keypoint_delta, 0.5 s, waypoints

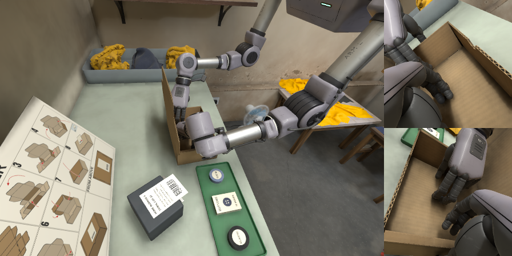R -10 521 606, -3 100 8, -17 7 -98, 40, tips 15 19 124, 23 74 125, 5 74 125, -11 41 61, -27 38 59. L 28 549 477, -1 100 0, 29 0 -96, 54, tips 15 -11 124, 23 -79 125, 5 -81 125, -11 -41 65, -27 -38 58. Base. Camera 566, 5 70 71, 100 -7 0

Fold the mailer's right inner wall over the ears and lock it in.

R504494519510504489508498480t500499499i500501499m500500500r500502519l500500499 L508517502503500506505500497t500496500i500498500m500501501r500500499l500500500 B500500500
